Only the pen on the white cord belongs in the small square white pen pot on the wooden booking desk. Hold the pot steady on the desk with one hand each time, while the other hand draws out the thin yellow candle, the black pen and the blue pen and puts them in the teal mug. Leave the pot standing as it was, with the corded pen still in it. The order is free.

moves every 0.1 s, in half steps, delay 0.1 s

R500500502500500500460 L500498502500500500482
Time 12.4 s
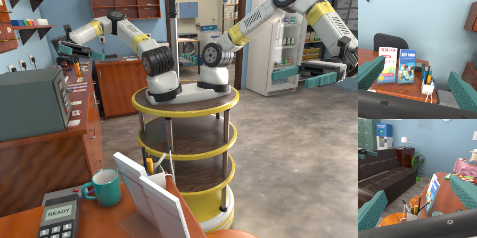C524 R416528470567507426431470435110e417503593 L577545412407507463463503593110e609487500

R504506491502502501460 L488508501501500498500
R510516473509504502460 L469520500503500495500
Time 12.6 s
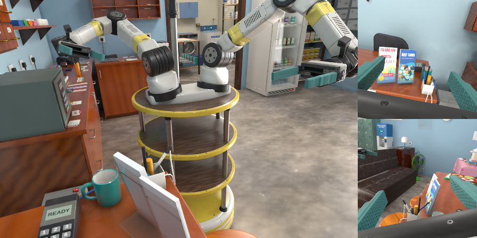C524 R416528470567507426431470435110e417503593 L577545412407507463463503593110e609487500

R519530452515506502500 L446536499504500493500
R528542433519510503460 L425554496505500488500
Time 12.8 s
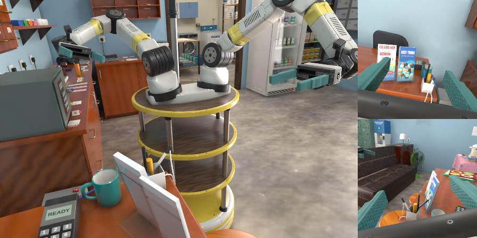C524 R418531465565511425430472435098e416501591 L572548412408510463463503593092e608486499

R537552418522514505460 L408566494507498486500
R546558406526514506460 L398572495508498483500
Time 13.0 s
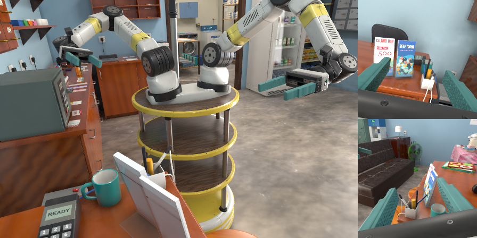C524 R421536457562518424427476435059e414497586 L563555411408515463463502593092e605485498

R556560401526514506478 L392576496508500482500
R560560404526516506500e470464413 L391578494508500482500
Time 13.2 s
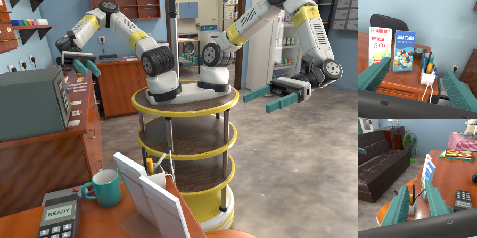C524 R428544443557528423424483437026e410490574 L548566410410523463463502593092e600484493

R563562408526516506500 L392578496510498481500
R568560411526514506500 L394578496510498481500
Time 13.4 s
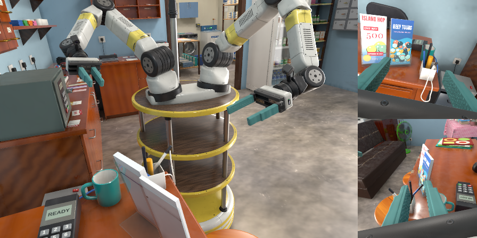C524 R433549435554535423422486439026e408488569 L539573410411528464463502593092e598485491

R572560416524514506500 L394578496508498483500
R576562419524514506500 L394578496508498483500
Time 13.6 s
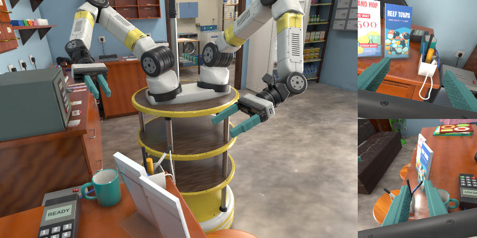C524 R443558422548545425419492443026e402484550 L524584409414537464462501593092e591487484

R580564424526514506500 L394576496510498481500
R583564429526514506500 L394576496508498482500
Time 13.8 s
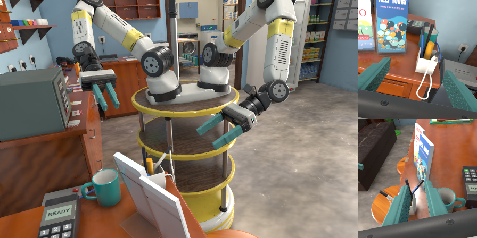C524 R451565413544553428416496446026e399483535 L512593408417544465462500592092e585490478

R579560439522514507500 L400572496506498484500
R574554448518512506500 L408564496505500488500e443536453
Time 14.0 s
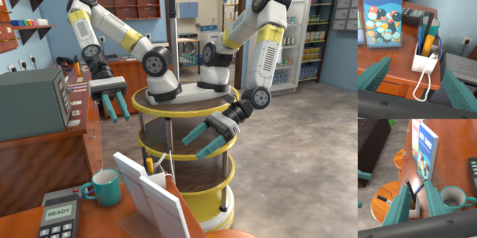C524 R460573406539560431413499450026e399484519 L500601408420550466461500592092e579493473

R562544460511506503500 L425550498504500493500
R546532472 L446538499
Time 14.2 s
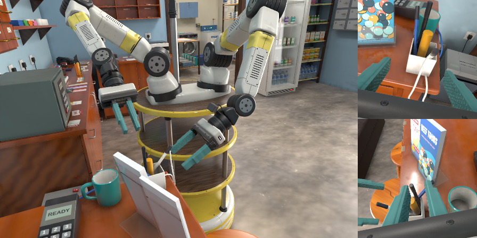C524 R467578401537564433412500452026e398487507 L491607407421553468462500592092e573497468

R530518486 L469522502
L488506503
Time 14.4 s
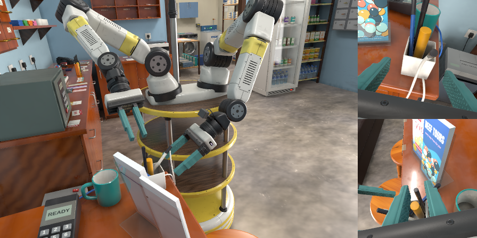C524 R470580399537564433412500452026e397490504 L488610407422553468461499592092e572499467

R503500503
hold
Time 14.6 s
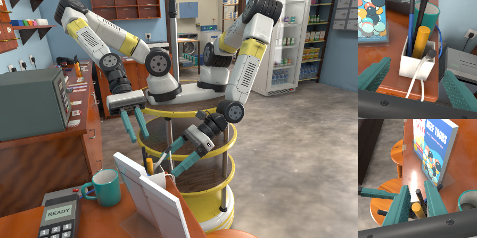C524 R470581399537564433412500452026e396491502 L487610407422553467461500592092e571500466

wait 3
R501496504 L500496502
hold
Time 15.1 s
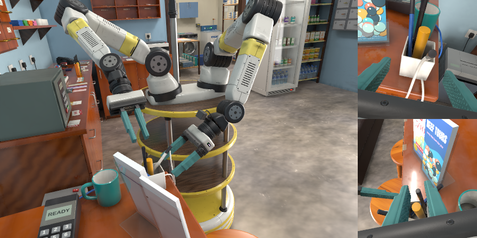C524 R470581399537564433412500452026e396492502 L487610407422553467461500592092e571500466

hold
R502500501 L500500502
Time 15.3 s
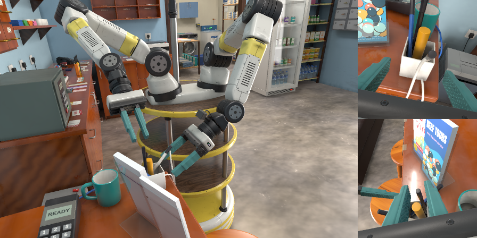C524 R470580399537564433412500452026e396491502 L487610407422553467461500592092e571500466

R505514497 L489510497
R508528492 L475520492
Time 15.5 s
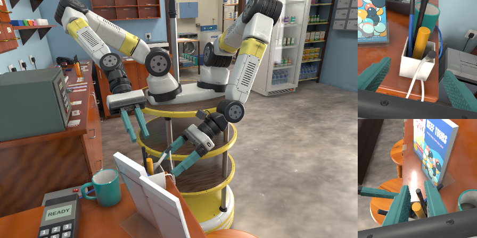C524 R470581398537564433412500452026e395493501 L487610407422553467461500592092e571501466

R508536490 L468526489
R510536489 L468526487
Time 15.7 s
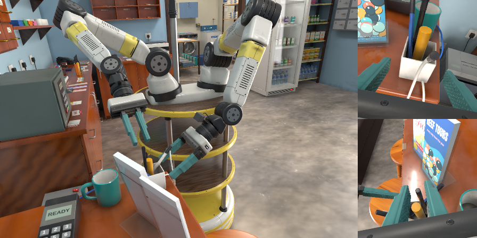C524 R471584397537564433412500452026e394496499 L484612406422553467461500592092e570502464

R510534491 L470526489
R508532492 L473522490
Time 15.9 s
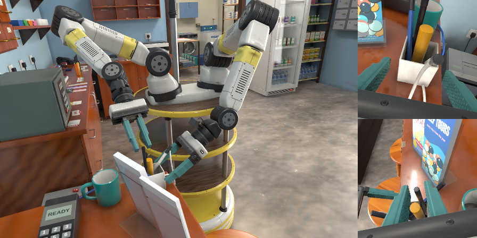C524 R472589396537564433412500452026e391504495 L480616404422553467461500592092e566508461

R505520495 L484512496
L496504501
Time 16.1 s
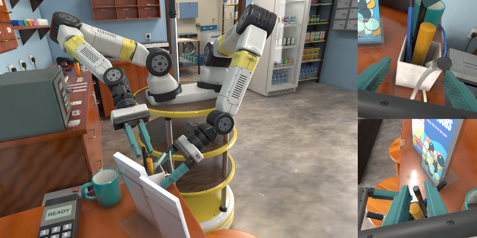C524 R473592395537564433412500452026e390507494 L477618403422553467461500592092e565509461

hold
R501496504500502500474 L500498502500500500464
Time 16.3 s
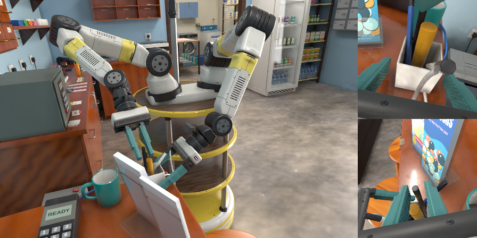C524 R473593394537564433412500452026e390508493 L477619403422553467461500592092e565510460

hold
hold
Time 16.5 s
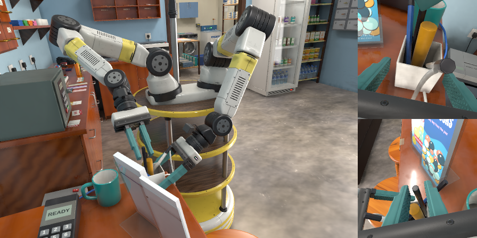C524 R473593394536564433412500453026e390508493 L477619403422553467461500592092e565510460

hold
hold
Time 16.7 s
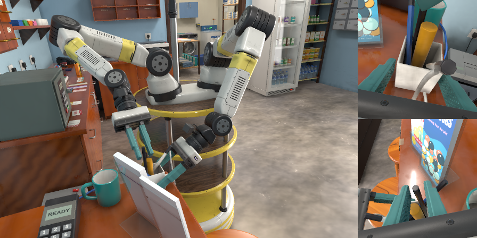C524 R473593394536564433412500453014e390508493 L477619403422553467461500592065e565510460

hold
hold
L501498504498500500493
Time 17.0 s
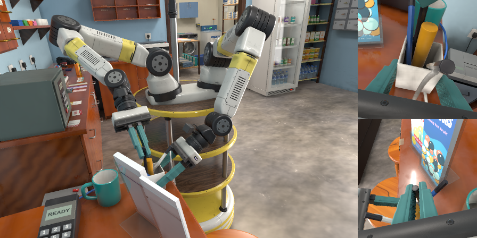C524 R473593394536564433412500453009e390508493 L477619403422553467461500592062e565510460

hold
L501498504500500500500
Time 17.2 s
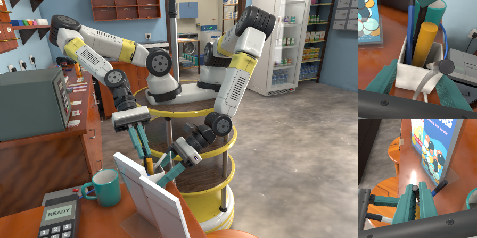C524 R473593394536564433412500453009e390508493 L477619403422553467461500592062e565510460

hold
R500498502
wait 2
R500476502
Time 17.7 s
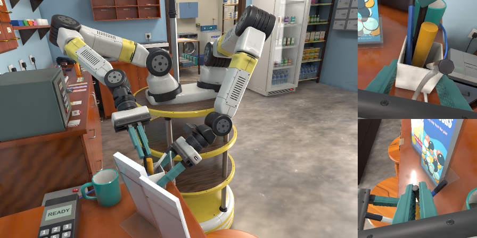C524 R473593394536564433412500453009e390508493 L477619403422553467461500592062e565510460

R500452502 L500500502
R500438502
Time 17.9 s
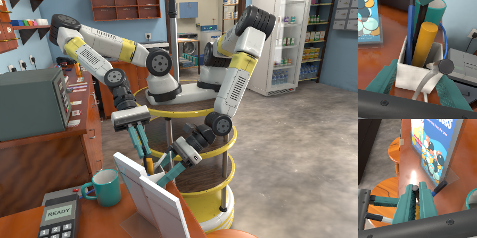C524 R473591394536564432412500453009e391506493 L477619403422553467461500592062e565510460

R500432502e549410521 L502500501
R500430502
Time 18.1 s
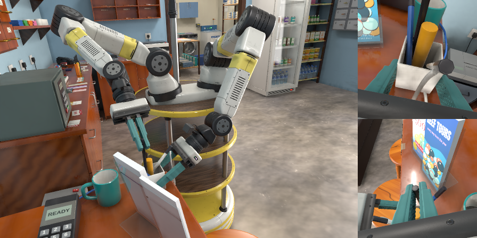C524 R473584394536564433412500453009e395497496 L477619403422553467461500592062e565510460

R498428500
R491428496
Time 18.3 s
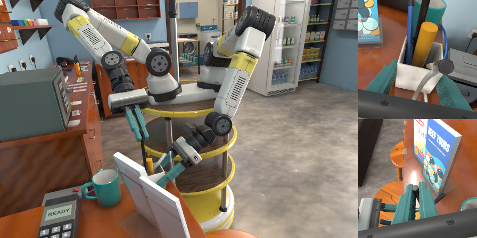C524 R473575394536564433412500453009e405481501 L477619403422553467461500592062e565510460

R482434492
R465448484502498500500
